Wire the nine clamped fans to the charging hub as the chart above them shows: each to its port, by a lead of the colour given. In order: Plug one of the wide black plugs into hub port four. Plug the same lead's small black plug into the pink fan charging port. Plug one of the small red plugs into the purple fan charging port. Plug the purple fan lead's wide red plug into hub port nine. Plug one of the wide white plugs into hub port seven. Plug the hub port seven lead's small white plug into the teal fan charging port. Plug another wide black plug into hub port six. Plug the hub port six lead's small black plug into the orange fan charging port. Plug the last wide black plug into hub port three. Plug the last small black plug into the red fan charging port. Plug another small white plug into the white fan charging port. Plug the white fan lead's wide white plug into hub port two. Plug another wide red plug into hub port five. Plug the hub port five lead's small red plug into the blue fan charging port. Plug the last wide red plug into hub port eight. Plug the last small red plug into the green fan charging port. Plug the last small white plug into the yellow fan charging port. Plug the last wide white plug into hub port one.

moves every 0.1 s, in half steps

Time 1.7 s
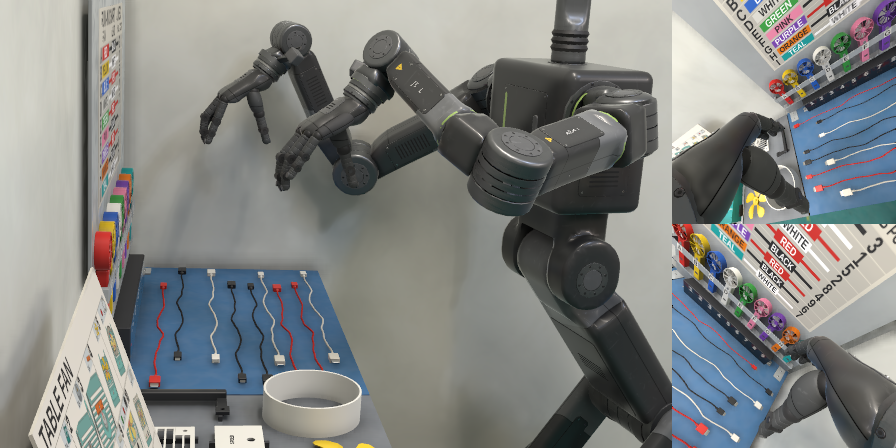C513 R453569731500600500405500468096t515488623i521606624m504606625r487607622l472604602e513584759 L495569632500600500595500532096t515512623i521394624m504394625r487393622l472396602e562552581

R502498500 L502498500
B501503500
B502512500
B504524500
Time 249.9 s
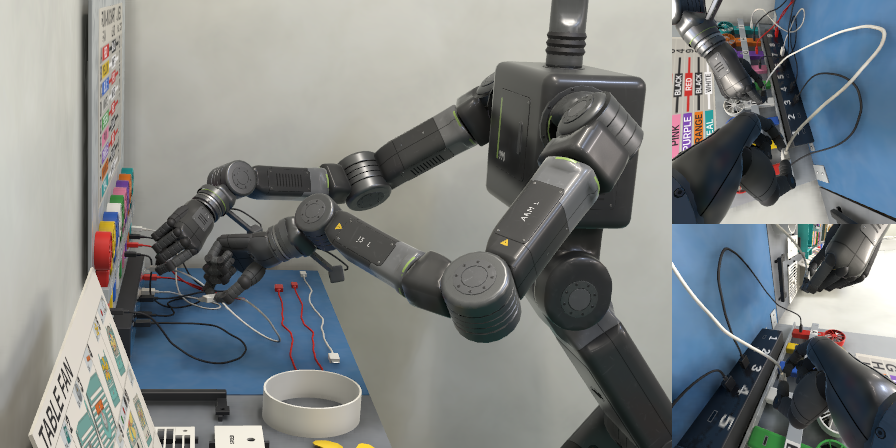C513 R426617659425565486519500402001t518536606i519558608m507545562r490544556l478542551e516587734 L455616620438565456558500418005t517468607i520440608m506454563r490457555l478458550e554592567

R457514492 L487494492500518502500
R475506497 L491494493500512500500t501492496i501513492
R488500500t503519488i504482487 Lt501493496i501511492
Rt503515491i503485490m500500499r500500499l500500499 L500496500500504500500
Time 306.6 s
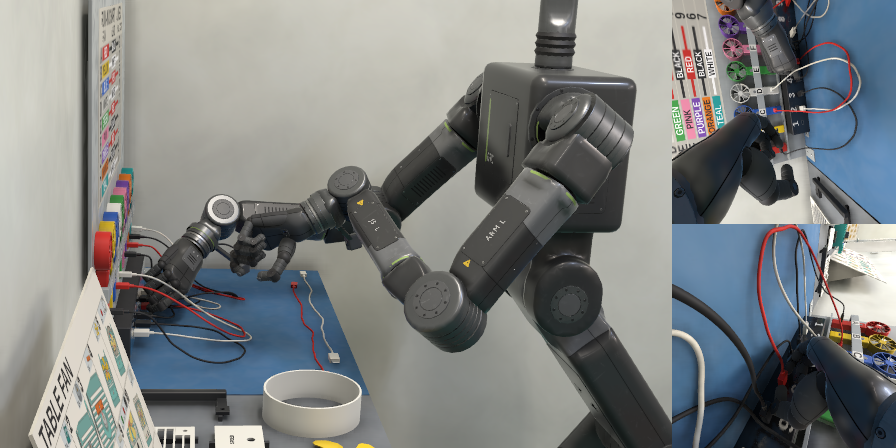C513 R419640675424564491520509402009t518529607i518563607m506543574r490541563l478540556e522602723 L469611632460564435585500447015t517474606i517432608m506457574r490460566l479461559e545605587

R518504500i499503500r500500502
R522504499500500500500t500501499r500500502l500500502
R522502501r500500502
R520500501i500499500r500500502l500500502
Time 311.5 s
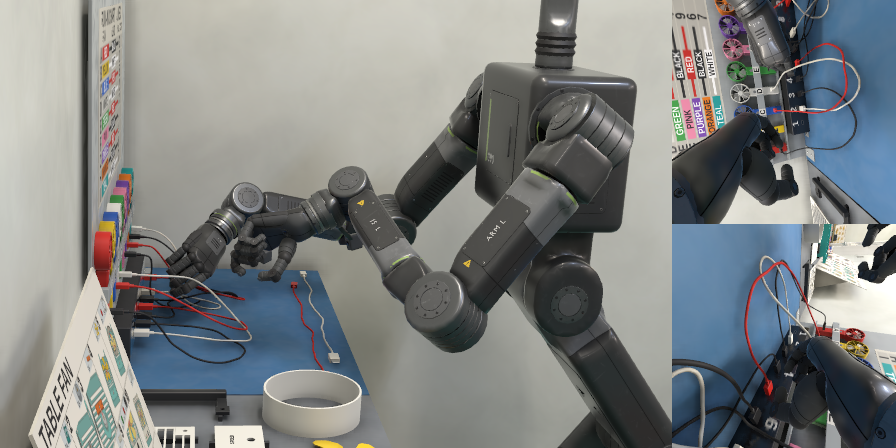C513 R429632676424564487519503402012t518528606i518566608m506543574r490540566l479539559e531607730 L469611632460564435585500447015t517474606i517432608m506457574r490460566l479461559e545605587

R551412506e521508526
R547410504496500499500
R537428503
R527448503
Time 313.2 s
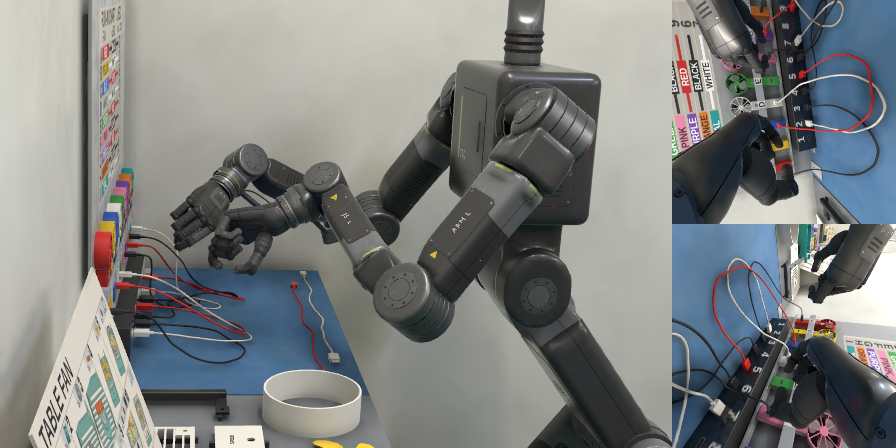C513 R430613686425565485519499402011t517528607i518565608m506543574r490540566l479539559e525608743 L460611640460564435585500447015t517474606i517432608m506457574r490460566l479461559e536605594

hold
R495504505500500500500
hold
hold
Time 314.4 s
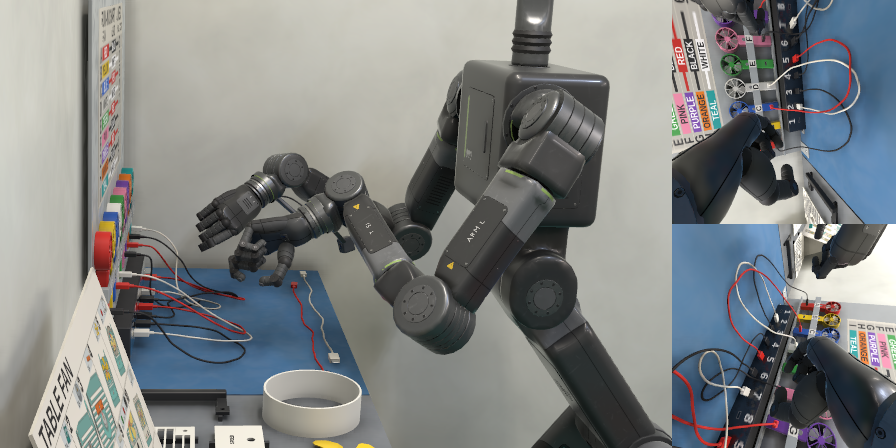C513 R442616697424564509489500401011t517528607i518565608m506543574r490540566l479539559e542616745 L471614634468564430591501459015t517474606i517432608m506457574r490460566l479461559e542609593

R552512546500542500500 L547518472500480500500
R552512546502544500500 L547516474500482500500
R552510546502544500500 L547514474500482498500
R552510546502544500500e569512485 L547516476500482498500e535518504
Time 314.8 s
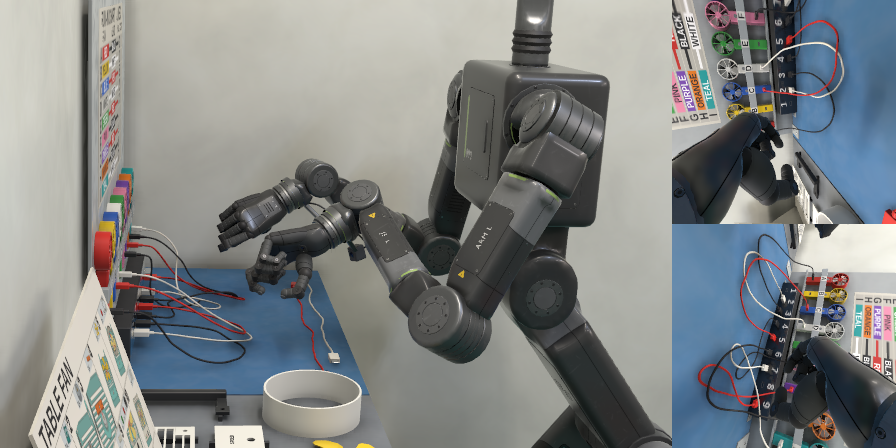C513 R452618707429564530461500408011t517528607i518565608m506543574r490540566l479539559e557620739 L480617629477565427596501471015t517474606i517432608m506457574r490460566l479461559e548612592

R552512546500542500500e561504506 L547516474500480500500e544524510
R552512546500542500500e559502504 L545516476500480500500e546524510
R553512548500542500500e556502499 L545516474498480500500e548522512
R552512546502542500500e551498503 L545516474498480500500e552520513
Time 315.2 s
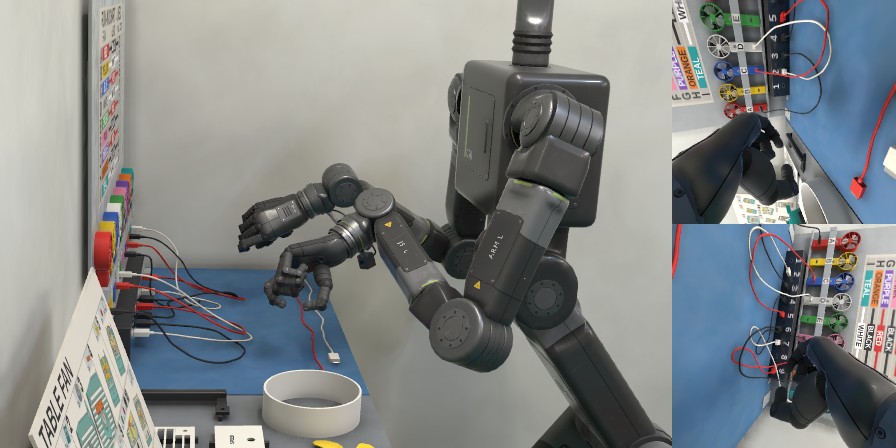C513 R462620716439564546439499421011t517528607i518565608m506543574r490540566l479539559e569621740 L488620624486565425598501482015t517474606i517432608m506457574r490460566l479461559e557616594

R550512544502542500500e545496502 L545516474500482500500e550518512
R550512546502544500500e542496499 L545516474500482500500e552516511
R550512546500544500500e537496505 L541520474500482498500e552516515
R550512546500542500500e532494512 L535524477500480498500e544512514
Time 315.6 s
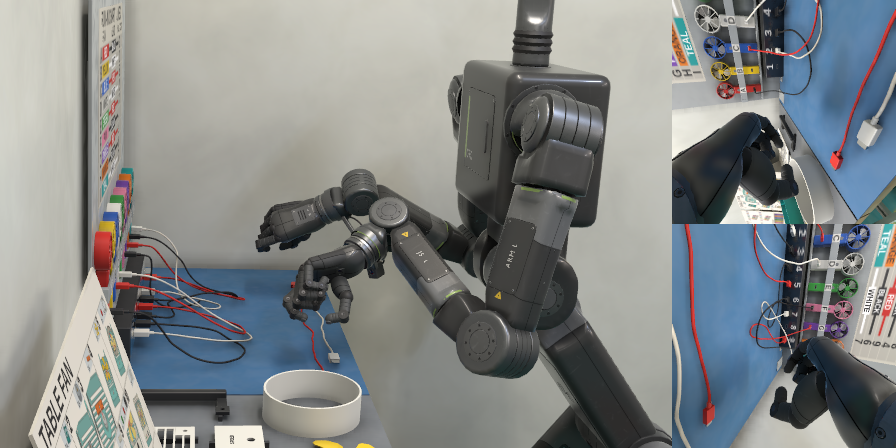C513 R473623726455564562419500441011t517528607i518565608m506543574r490540566l479539559e578620741 L498624619495565424600501494015t517474606i517432608m506457574r490460566l479461559e567620596

R548516544500542500500e527494507 L524532481498480500500
R542522543502542498500e523494503 L512538484498480500500
R531540534502540498500e514498496 L504544485500482500500
R518554528502538498500e500500502 L500542488500482500500
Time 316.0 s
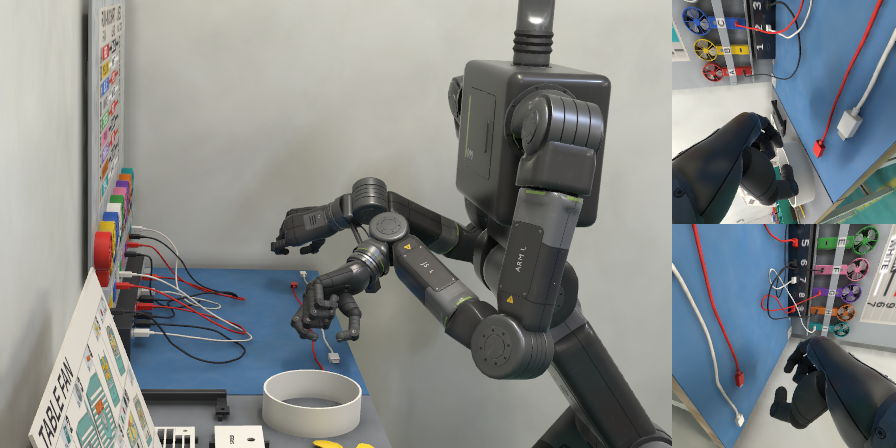C513 R483627736476564573405500469011t517528607i518565608m506543574r490540566l479539559e583619742 L503631616507564424600500509015t517474606i517432608m506457574r490460566l479461559e572621597

R506556517500530500500e495504495 L499536490500486500500
R499542510500520500500e495504491 L499522494500490500500
R498524502500510500500 L499512496
hold
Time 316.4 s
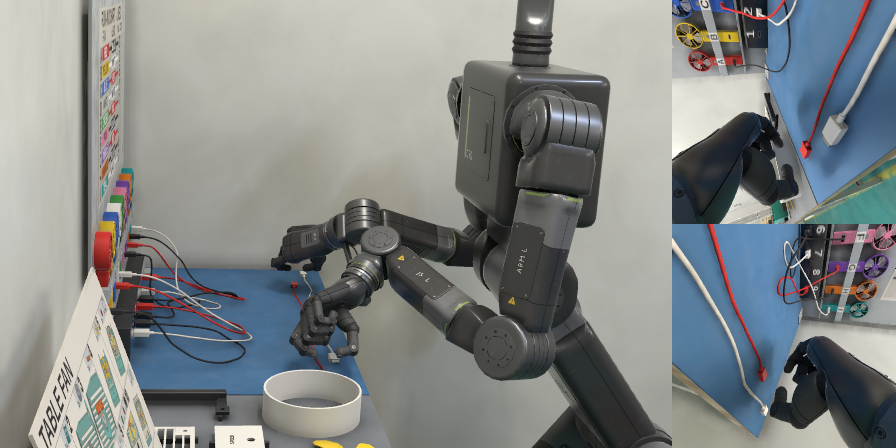C513 R485636738487564576401500484011t517528607i518565608m506543574r490540566l479539559e582620741 L503636614512564424599501516015t517474606i517432608m506457574r490460566l479461559e573622599

R498500498
hold
hold
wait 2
R496500499 L496500499
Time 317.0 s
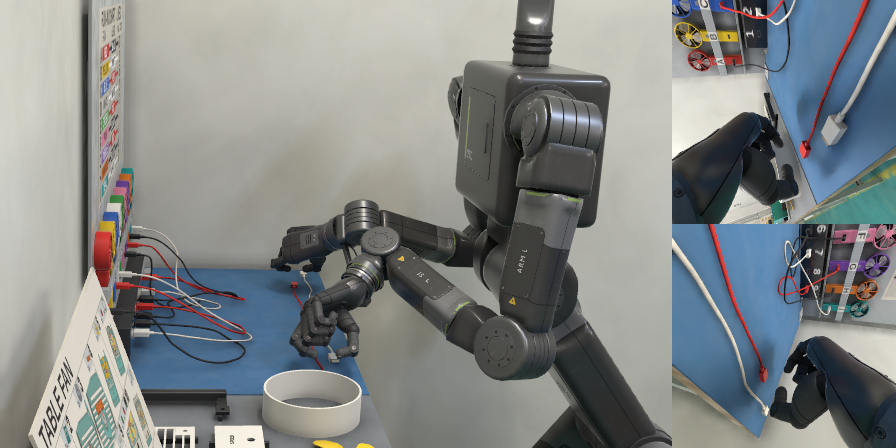C513 R485637738487564576401500484011t517528607i518565608m506543574r490540566l479539559e582620741 L503637614512564424599501516015t517474606i517432608m506457574r490460566l479461559e573622599

L494500499
R496500501
hold
hold
R498500498
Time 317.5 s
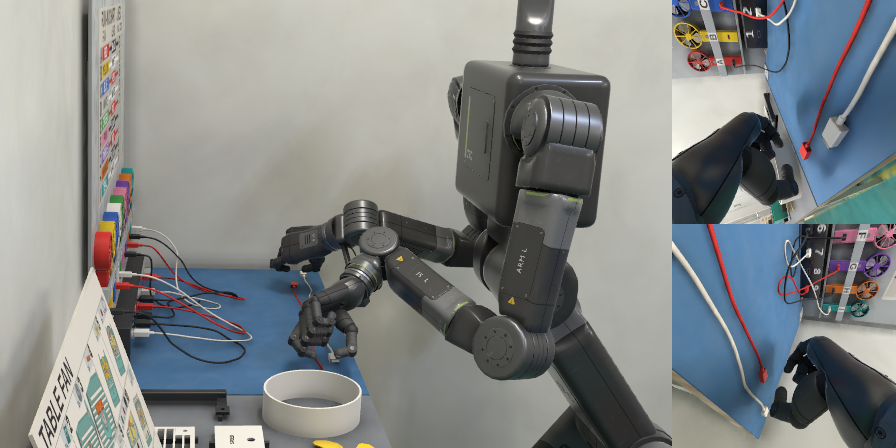C513 R484637738487564576401500484011t517528607i518565608m506543574r490540566l479539559e582620741 L503637614512564424599501516015t517474606i517432608m506457574r490460566l479461559e572621599

R498508498500504500500e494500499 L498508500500502500500
R496526499500512500500e484500502 L498526500502506498500
R494538501500516498500e478502503 L500540502502510498500
R494538503500514498500e484502498 L500540500
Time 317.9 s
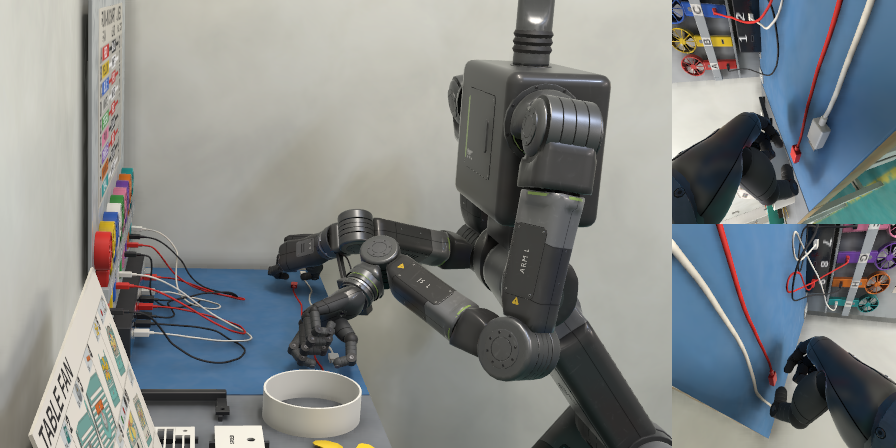C513 R484642739493564576400500491011t517528607i518565608m506543574r490540566l479539559e579620741 L503642615509564424599499512015t517474606i517432608m506457574r490460566l479461559e574621598

R496528501500508500500 L500530500500506500500
R498520498500504500500 L498520500
R500516498 L500516500
R500512500 L498512500
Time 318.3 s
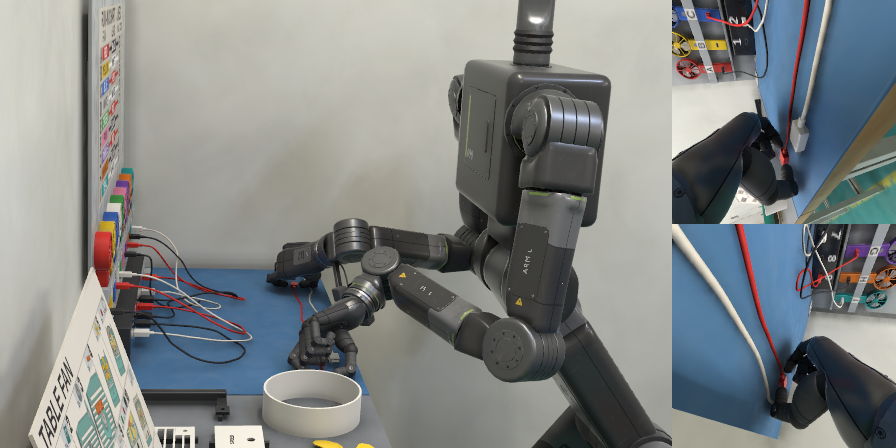C513 R484645739495564576400500494011t517528606i518565608m506543574r490540566l479539559e578620740 L502645615508564424599500510015t517474606i517432608m506457574r490460566l479461559e576621597

R500512500 L498512500
hold
Lt501499501
Rt502500500 L500512500t501499500i500501500
Lt501497499i500504499m500500498r500499498l500500498
Rt501501500i500498500 Lt502494498i501506498m500500497r500500497
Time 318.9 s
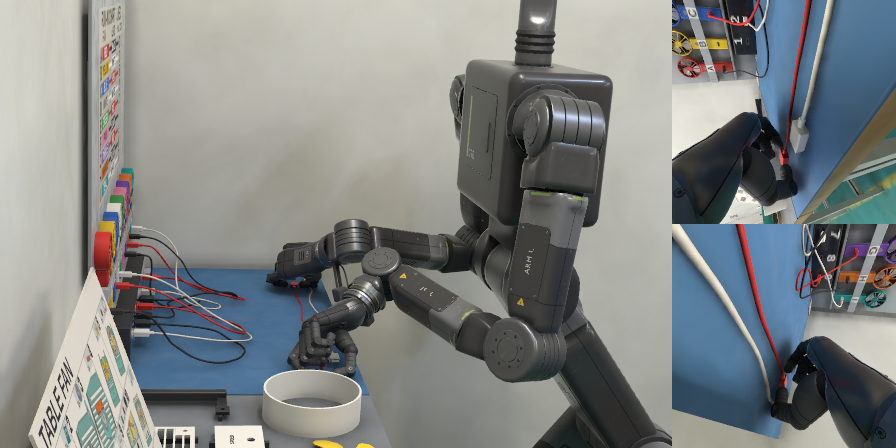C513 R484645739495564576400499494011t517528606i517565607m506543574r490540566l479539559e578620740 L502645615507565424599501511013t516473605i517433607m506457574r490460565l478461559e576621597

R500512498t501504501i500495501 Lt502488496i502512495m500500497l501500497
Rt501504501 Lt503482493i504519491m500500497r500500497
Rt501504500 Lt503482492i504519490m500500497r500500497l501499498
Rt501503500i501495500 Li502518491m500500497r500500497l500500498
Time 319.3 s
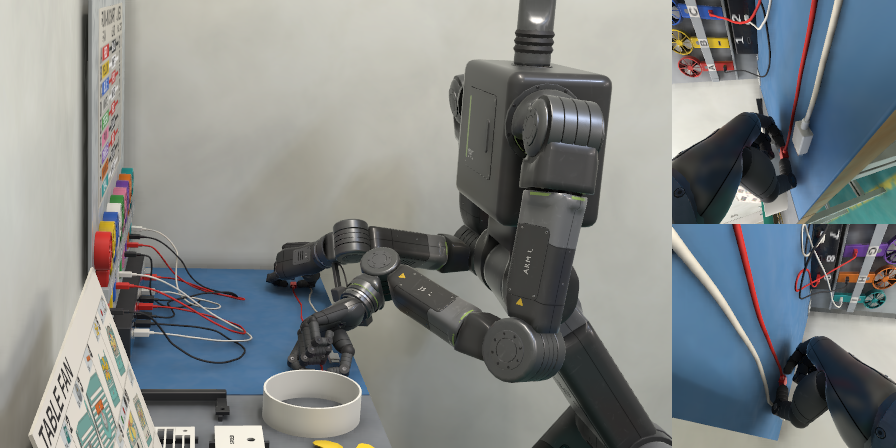C513 R483645739495564576400499494007t517531606i518563608m506543574r490540566l479539559e578620740 L502645614507565424599502511004t518466605i521437605m506456569r490460561l479460556e576621597

Ri501494500 Lt502482490i501519491m500500497r500500497l500500498
Rt501502500 Lm500500497l500500498
Rt501502500 Lm500500497r500499498l500499498
Rt501503500i501494499 Li504520489m500500497l500499498
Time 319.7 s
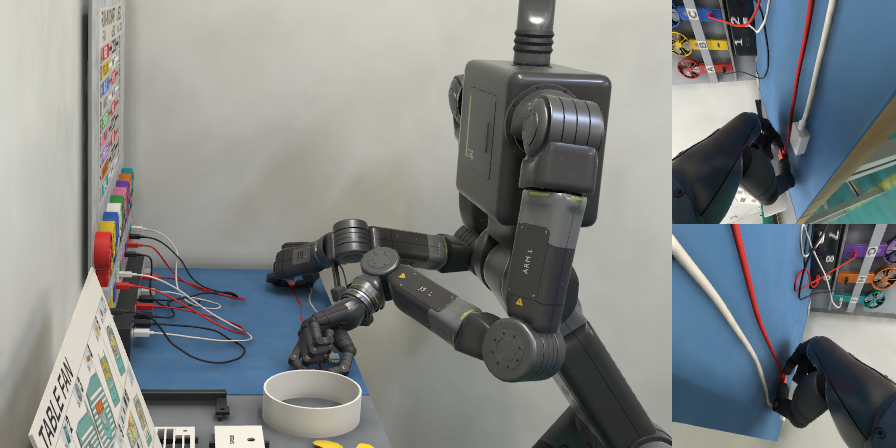C513 R483645739494564576400498494004t517534606i518562609m506543574r490540566l479539559e578620740 L502645615507565424599501510004t516466605i518437606m507456566r491460558l479460553e576621597

hold
Lm500499498r499499499l500499499
Rt501500499i501496498
Rt502509494i503488493m500500498r500500498l500500498
Rt503517489i504480488m500500497r500500497l501500497 Lm500499500r500499499
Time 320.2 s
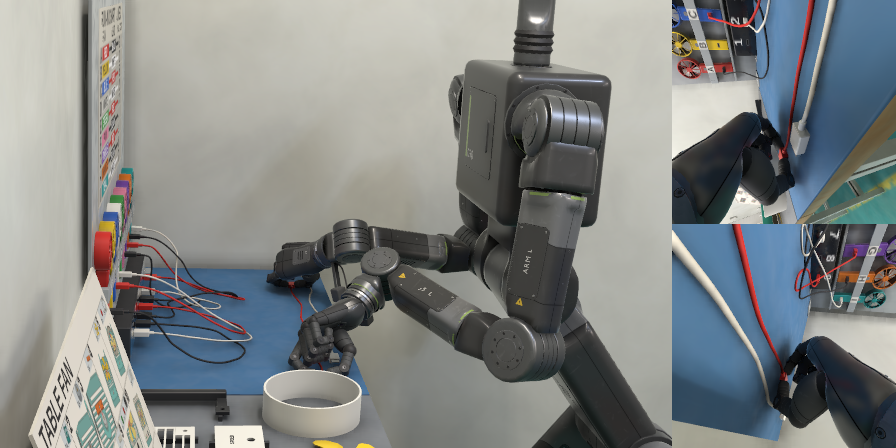C513 R483645739495564576400499494001t517536605i518561607m506543574r490540565l479539559e578620740 L502645615507565424599501510004t516466605i518437606m507455563r490458557l478458551e576621597

Rt503519488i505478487m500500497
Rm500500497r500500497l501501497
Rm500500497r500500497
Rt503519488i505478486m500500497l500500498
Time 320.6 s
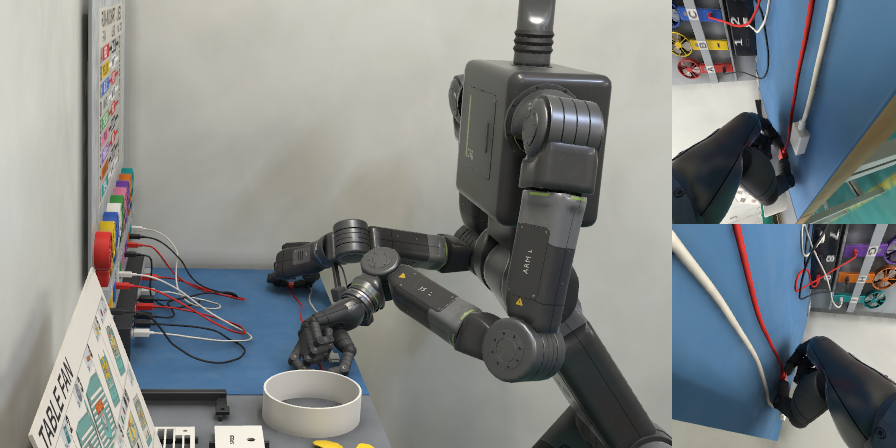C513 R483645739495564576400499494000t518537605i518561608m507543569r491540561l479540555e578620740 L502645615507565424599501510005t516466605i518437606m506455563r490458556l478458551e576621597

Rm500500497r499500497l500500498
hold
Rm500500497r500501497l500501498
hold
Rm500500497l500501498
Rm500501498r499501499
R504508499 L504506498
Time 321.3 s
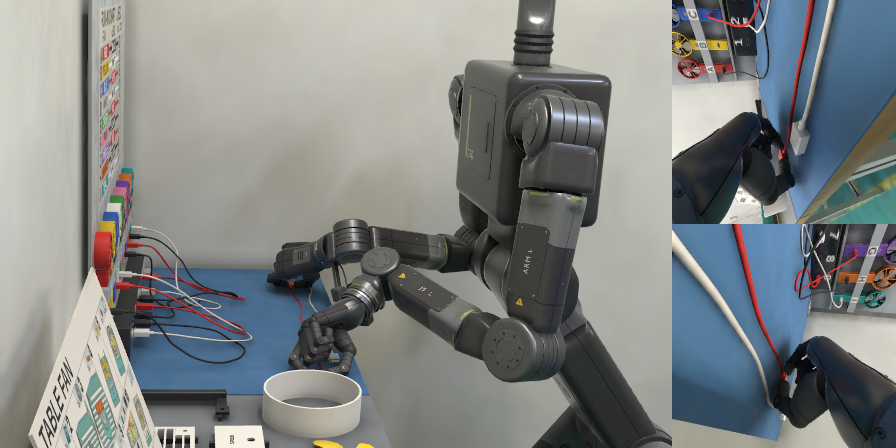C513 R483645739495564576400499494000t518537605i518561608m507544564r490541557l478541551e578620740 L502645615507565424599501510005t516466605i518437606m506455563r490458556l478458551e576621597

R504496499 L504494498
R504478499m500501499r500501499l500501500 L502478500
R504456498502498498500 L500458502
R501438490502492500500t501516489i504481487r500501499 L497440510500506500500t501485491i503517489m500500499r500499499l500500499
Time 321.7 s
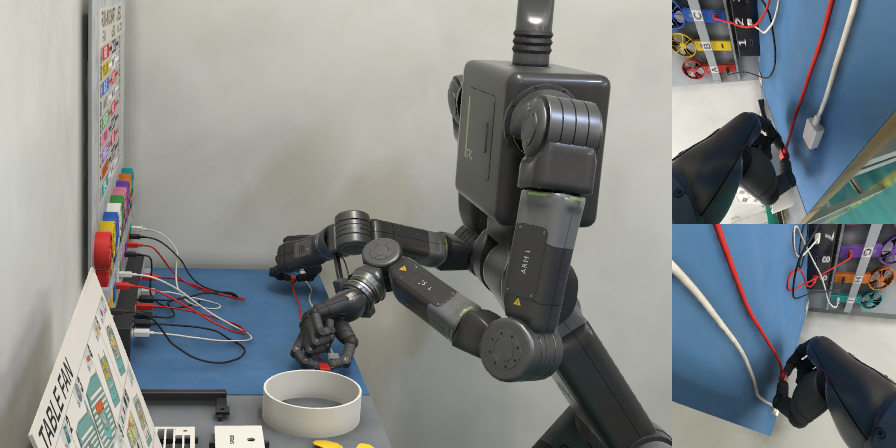C513 R484640738495564576400500493001t519536606i518560608m507545562r490543556l478542551e578620740 L502640615508565424600500510005t518466606i518438607m506455563r490458556l478458551e575621597

R500428482500484500500t500512492i503485491m500500499r500501499l500500499 L494428519500514500500t500490494i502513492m500500498r500499498l500499498
R495428474500474500500t500508495i502489494 L489426526500522500500t500494497i501509495
R485436466500466500500i501490494 L484436528500526500500e469494496
R474452457502460500500 L475452525500528500500i502508495m500500501r500500501l500500501
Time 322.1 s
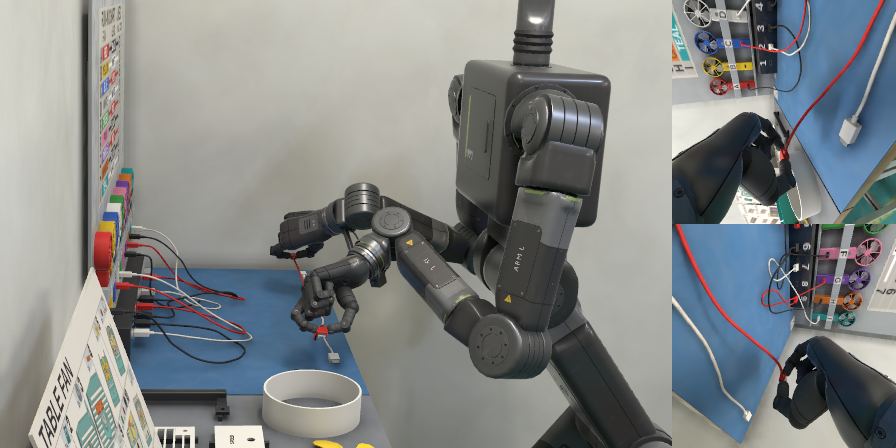C513 R482627733481564574403500475002t518536605i519559608m507545562r490543555l478542550e576620743 L500627620496565424600500495005t517467606i518439607m507455561r490457554l478457550e571621598

R461470451500458500500e464494533 L468472518500528500500t500492497i502510495
R453484450500458500500t501510495i502489493m500500501l501500501 L461486511500526500500t500490496i502511495
R449486448500458500500t501512494i502487492 L461492507500524500500
R451488446500458500500t502514492i503485490 L459492507500522500500
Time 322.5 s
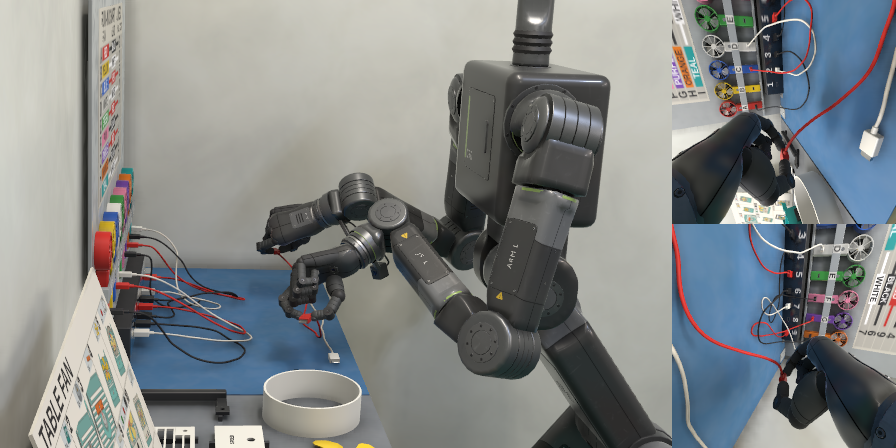C513 R473623723461564566414501449002t518536606i518559608m507545562r490543555l478542551e569619748 L492624623483564425598500478005t516467606i519439607m506455562r490457556l478458551e566619595

R451488446500458500500t502517490i504483488 L461492509500522500500
R449490448498458500500t502519489i504481487 L461492509500524500500
R449490448498458500500t503521487i505480485 L461492509502524500500
R449488448498458500500 L459492507502524500500
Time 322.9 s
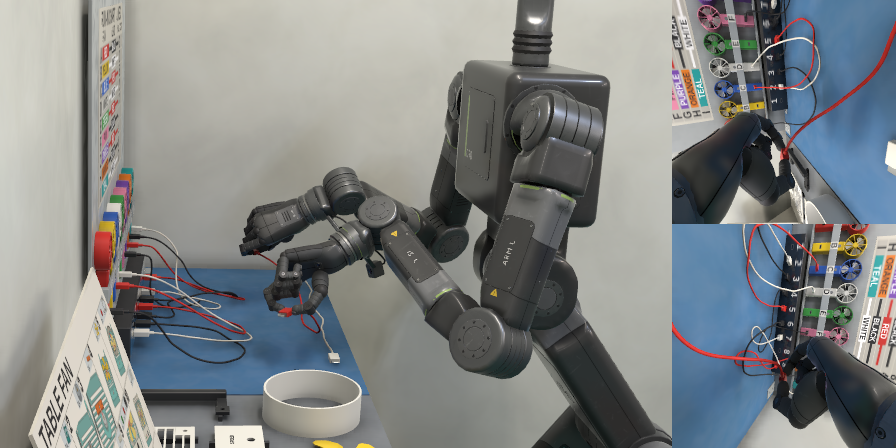C513 R462621712444564553432500427001t518536606i518560608m507545563r490543555l478542551e559616753 L484622625472565429593500463005t516467606i519439608m506455562r490457556l478458551e563618592

R451488448500458500500t503522486i505478484 L459492509502524500500
R451488448500456498500 L461492509500524500500
R451488448498456498500 L463492509500524500500
R458488457498464500500 L469494506500520502500
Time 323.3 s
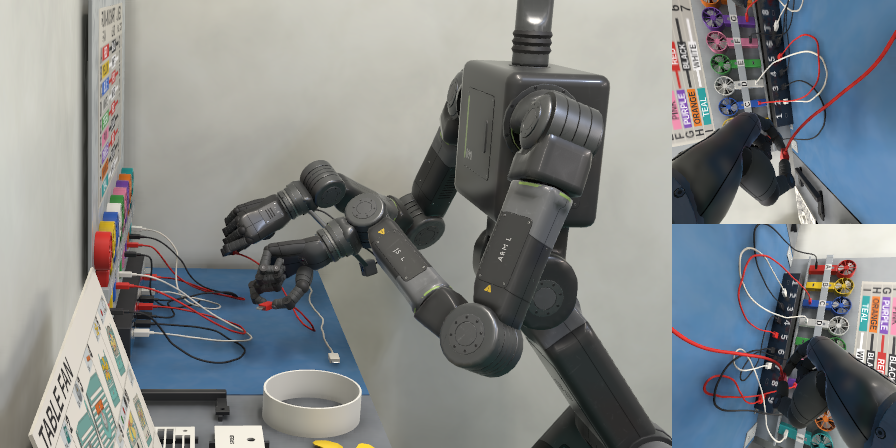C513 R452619701432564535455501411001t518536606i518560608m507545563r490543555l478542551e547611758 L476621627461565434586499449005t516467606i519439608m506455562r490457556l478458551e559616588

R477494475 L482496502
R493498491
Rt501519488i504481487
Rt501514492i504484491m500500499l500500499
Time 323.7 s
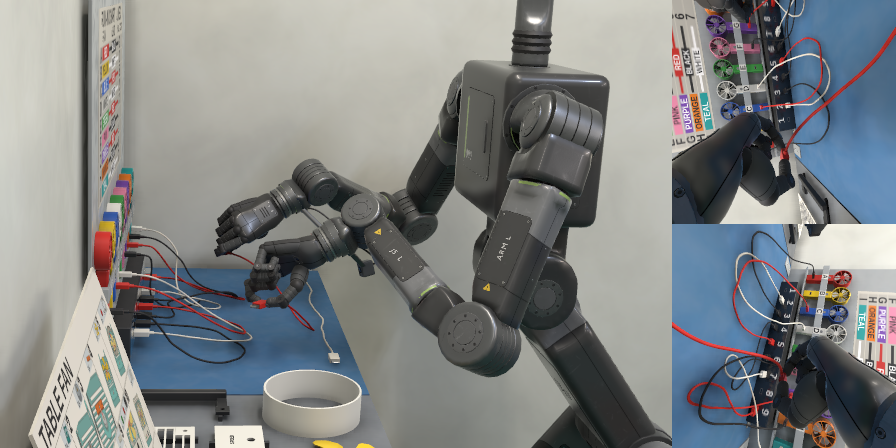C513 R450619699430564531460500409001t518536606i518560608m507545563r490543555l478542551e543610759 L475621628459564436584500446005t516466606i519439608m506455562r490457556l478458551e558615587

Rt500510495i502488494 Lt501491496i501511493
hold
R500500498500498500500
R502500498
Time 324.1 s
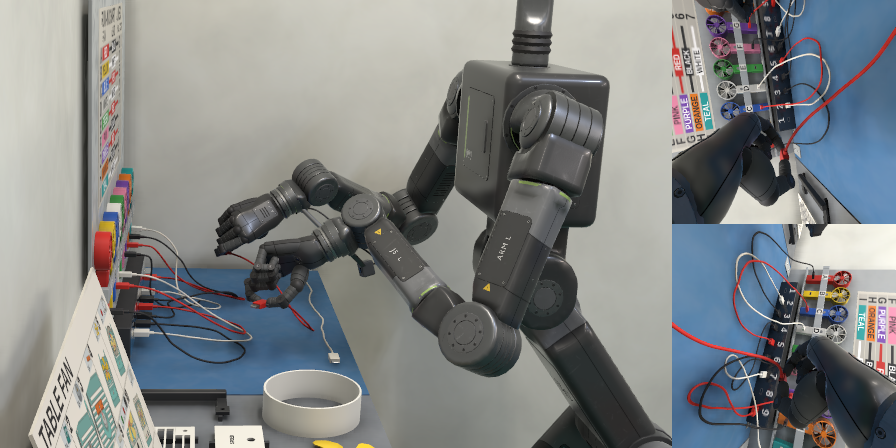C513 R450619699430564530460500408001t517536606i518559609m507545562r490543555l478542550e543610760 L475621628459565436584500446005t516467606i518439607m506455562r490457556l478458551e558615587

hold
hold
hold
hold
Re511516478
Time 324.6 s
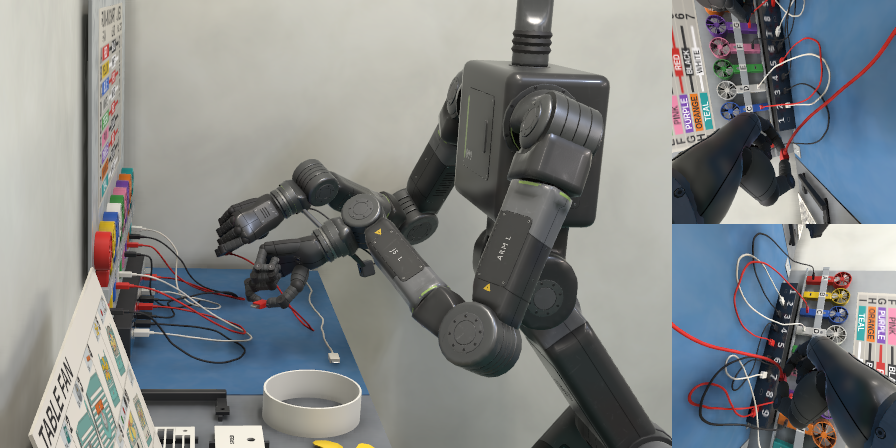C513 R450619699430564530460500408001t517536606i518559609m507545562r490543555l478542550e543609760 L475621628459564436584500446005t516467606i518439607m506455562r490457556l478458551e558615587

Re524532453
Re534540435
Re535538427
Re532534423
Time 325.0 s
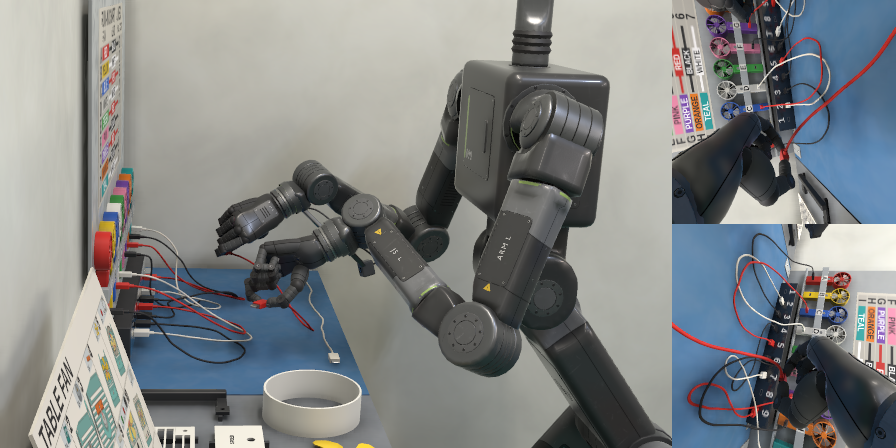C513 R450619699430564530461500408001t517536606i518559609m507545562r490543555l478542550e549616749 L475621628459564436584500446005t516467606i518439607m506455562r490457556l478458551e558615587

Re530530419
Re523522432
hold
hold
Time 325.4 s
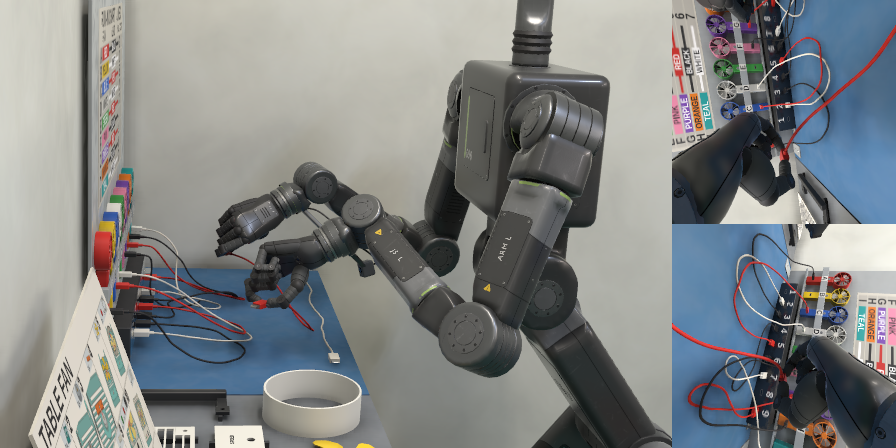C513 R450619699430564530460500408001t517536606i518559609m507545562r490543555l478542550e553620737 L475621628459565436584500446005t516467606i518439607m506455562r490457556l478458551e558615587

hold
hold
hold
R481494480500486500500 L486496502500510500500
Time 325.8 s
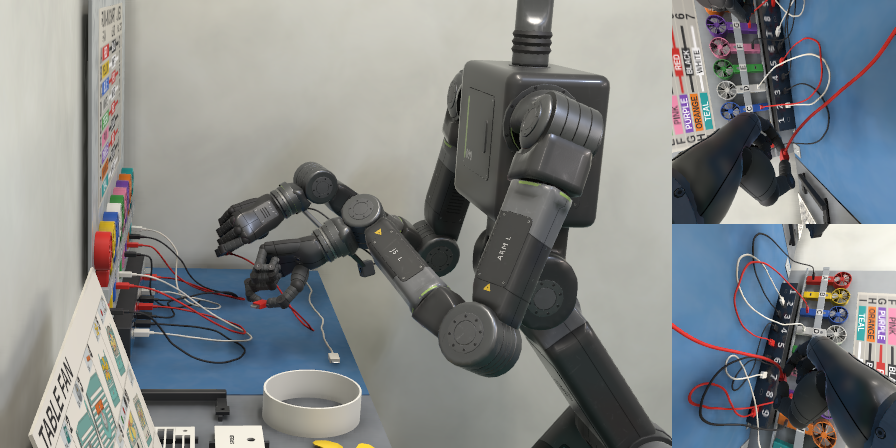C513 R450619699430564530461500408001t517536606i518559609m507545562r490543555l478542550e553620737 L475621628458565436584500446005t516467606i518439607m506455562r490457556l478458551e558615587

R463490460500470500500 L472492506500518500500t501491496i503512492
R449486450500460500500 L461490509500522500500
R449488446500456500500t501512493i503486491m500500501r500500501l500500501e424470522 L459492511502524500500
R449488448500456500500t502515492i504484490 L461492509502524500500
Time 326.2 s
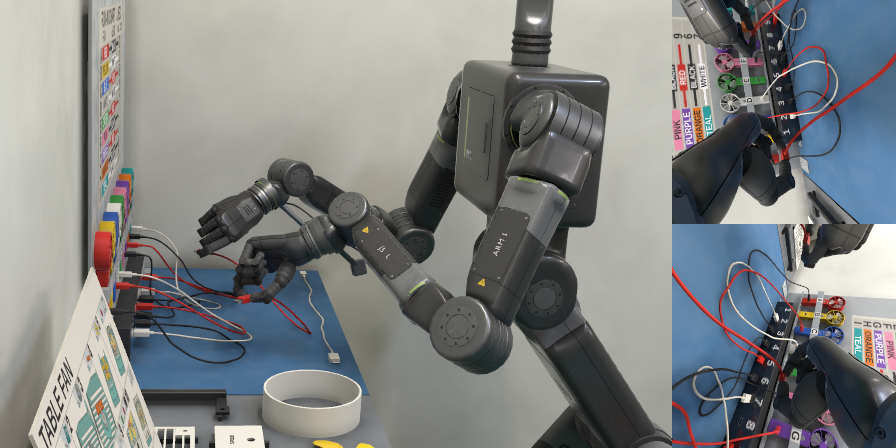C513 R442617690425564514482501402001t517536606i518559609m507545562r490543555l478542550e541616742 L468619630451565442577500436005t516467606i520440607m506455562r490457556l478458551e554612584

R451488448500456500500t502517490i504482488 L463490509500524500500t500489496
R451488448498458500500t502519488i504481486 L463488509500524500500t500491497i500511493
R447492452498462500500t503521486i505479484l501500500 L461490509500524500500
R440502459498470500500t503522486i505478483 L461490509502524500500t502489495i501512492
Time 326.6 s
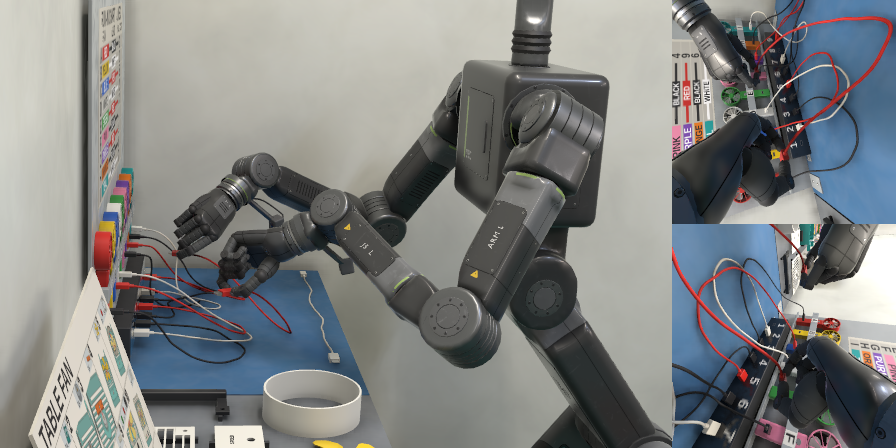C513 R430615678424564491513500401001t517536606i519559609m507545563r490543556l478542551e526609742 L459618632441565451564500423005t515468607i518440607m506455562r490457556l478458551e549608580

R433514468500480500500 L463490509502524500500t502490496i503511493
R432522477500490500500 L465490509502524500500t502489495i503512492
R436522486 L467490508500522502500
R455514492 L474492505500516502500i500511493
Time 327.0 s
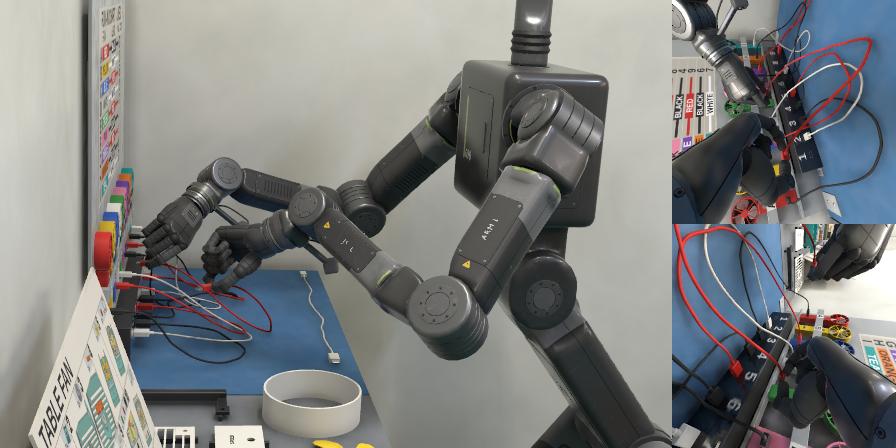C513 R417620674425564486519500402001t517536606i518559609m507545563r490543556l478542551e515602737 L451616634435565461551500414005t516467606i521440607m506455562r490457556l478458551e544604576

R473506495 L485494506500512500500t501490496i499510494
R490500499t503520487i505479484 L492496503
R498498500t502516491i503483488m500500499r500500499 Li501511493
Rt502512494i503487491m500501498r500501498l500500499
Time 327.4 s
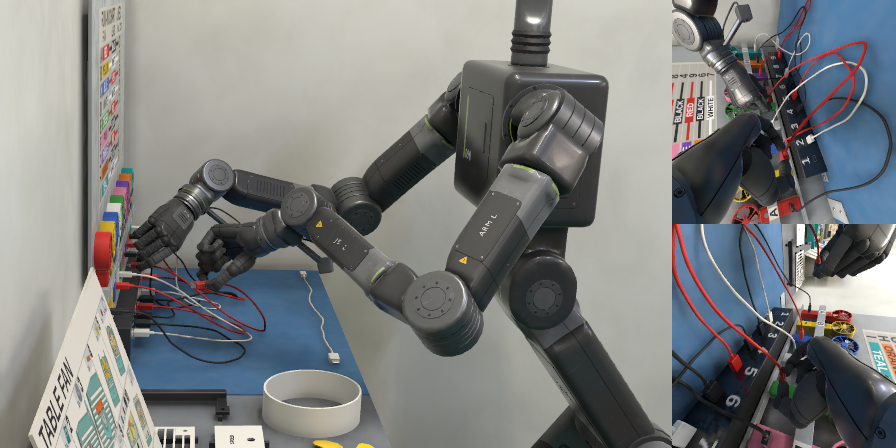C513 R415620674425564486519500402001t517536606i519559609m507545562r490543556l478542551e513601735 L450616635433565463548500412005t516467607i519440607m506455562r490457556l478458551e543602575

Rt501510495i502488493m500500499
Rr499500500
Ri499489493m500500501l500500501
hold
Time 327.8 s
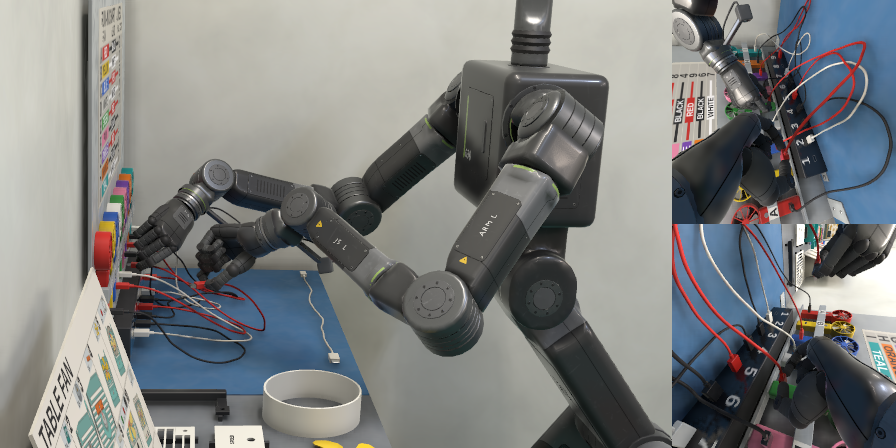C513 R415620674425564486519500402002t517535606i518559608m507545562r489543555l478542550e513601735 L450616635433565463548500412005t516467607i520440607m506455562r490457556l478458551e543602575

R504496501 L504496501
hold
hold
hold
R496496499496498501500
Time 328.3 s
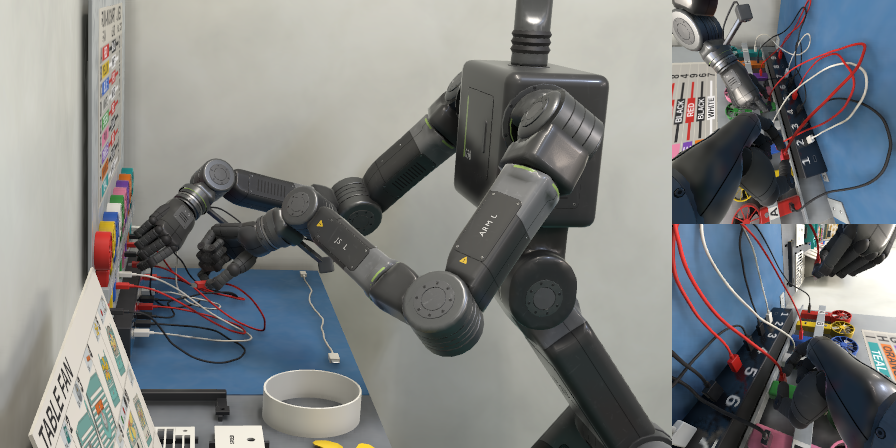C513 R415620674425564486519500402002t517535606i519559608m507546562r489543556l477542551e513601735 L450616635433565463548500412005t516467607i520440607m506455562r490457556l478458551e543602575

R490494497494498499500
R486494498494498499500
R490496499494500499500
R494498503
